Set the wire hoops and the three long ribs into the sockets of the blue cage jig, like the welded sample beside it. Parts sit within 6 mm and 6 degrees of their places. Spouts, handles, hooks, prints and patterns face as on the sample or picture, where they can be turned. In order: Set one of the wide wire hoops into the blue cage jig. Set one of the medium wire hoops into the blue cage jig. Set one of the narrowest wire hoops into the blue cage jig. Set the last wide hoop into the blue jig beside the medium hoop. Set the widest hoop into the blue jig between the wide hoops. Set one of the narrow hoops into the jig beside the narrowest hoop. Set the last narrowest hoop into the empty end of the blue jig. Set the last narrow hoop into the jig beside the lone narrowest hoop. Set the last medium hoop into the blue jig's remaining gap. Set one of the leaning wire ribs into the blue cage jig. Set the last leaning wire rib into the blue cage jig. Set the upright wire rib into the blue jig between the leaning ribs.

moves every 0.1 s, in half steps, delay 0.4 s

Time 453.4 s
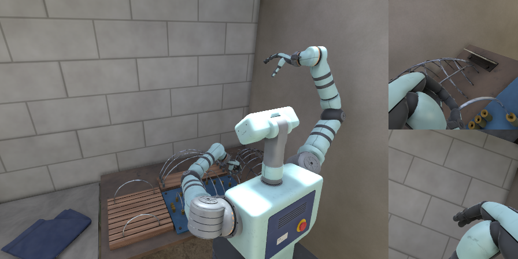C524 R590536513437570534482445581080t513490603i518589604m503590605e656583473 L559684503514599491406510466000t514467590i516457591m505462553e495645437

L499504498
L499504498
L500506496e500496500
L498508496e498492501
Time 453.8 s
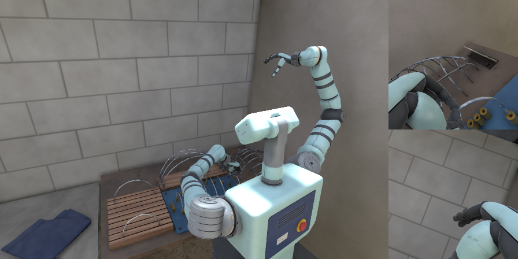C524 R590536513437570534482445581080t513490603i518589604m503590605e656583473 L559687503513599493407510465000t514467590i516457591m505462553e495647437

L496510495e500498500
L497512495e502504499
L498514496
L499512498
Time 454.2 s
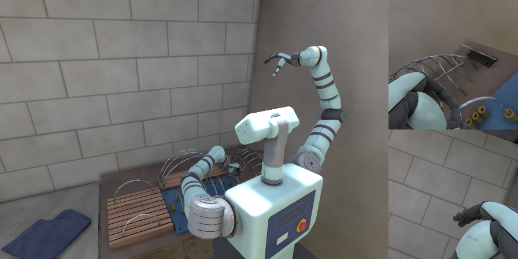C524 R590536513437570534482445581080t513490603i518589604m503590605e656583473 L559689503513599493407510465000t515467590i516457591m505462553e495646437

L498508496
L500502496e503496501
hold
hold
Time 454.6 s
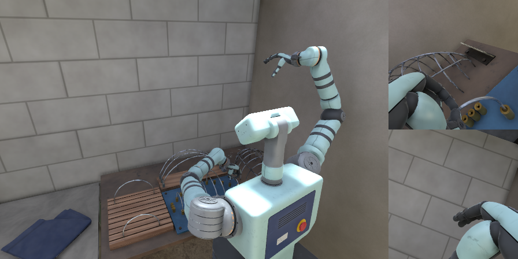C524 R590536513437570534482445581080t513490603i518589604m503590605e656583473 L559692503513599493407510465000t515467590i516457591m505462553e495648437

L498498496
hold
hold
hold
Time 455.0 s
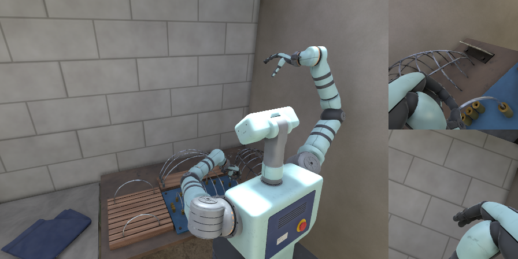C524 R590535513437570534482445581080t513490603i518589604m503590605e656583473 L559693503513599493407510465000t515467590i516457591m505462553e495647437

L498496496
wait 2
L498498496t504486492i503514490
Lt501495498i501505497
L500498496t500501500i500499500
Lt500501500
